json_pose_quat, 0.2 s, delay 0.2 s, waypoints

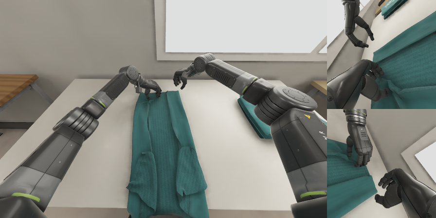R 696 -98 886, 10 0 -99, 74 66 8, 26, tips 15 27 125, 21 67 125, 4 67 125, -13 68 122, -28 70 109. L 665 63 822, 9 0 -100, -37 93 -4, 40, tips 15 -19 124, 21 -74 125, 4 -74 125, -12 -74 122, -28 -77 109. Base. Head 0 42. Camera 131 0 1309, 66 0 -75, 0 -100 0
{"right": {"position": [0.696, -0.098, 0.886], "rotation": [0.046, 0.410, 0.911, 0.021], "gripper": 0.026, "thumb": [0.015, 0.027, 0.125], "index": [0.021, 0.067, 0.125], "middle": [0.004, 0.067, 0.125], "ring": [-0.013, 0.068, 0.122], "little": [-0.028, 0.070, 0.109]}, "left": {"position": [0.665, 0.063, 0.822], "rotation": [0.046, -0.189, 0.981, -0.011], "gripper": 0.040, "thumb": [0.015, -0.019, 0.124], "index": [0.021, -0.074, 0.125], "middle": [0.004, -0.074, 0.125], "ring": [-0.012, -0.074, 0.122], "little": [-0.028, -0.077, 0.109]}, "base": [0.000, 0.000, 0.000], "head": [-0.002, 0.734]}

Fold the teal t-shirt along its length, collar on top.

{"right": {"position": [0.697, -0.098, 0.887], "rotation": [0.048, 0.407, 0.912, 0.022], "thumb": [0.016, 0.026, 0.125], "index": [0.021, 0.068, 0.125], "middle": [0.004, 0.068, 0.126], "little": [-0.027, 0.070, 0.110]}, "left": {"position": [0.665, 0.063, 0.818], "rotation": [0.045, -0.193, 0.980, -0.008], "gripper": 0.036, "thumb": [0.015, -0.023, 0.124], "index": [0.021, -0.072, 0.125], "middle": [0.004, -0.071, 0.125], "ring": [-0.012, -0.070, 0.122], "little": [-0.028, -0.074, 0.109]}, "base": [-0.001, 0.000, 0.000]}
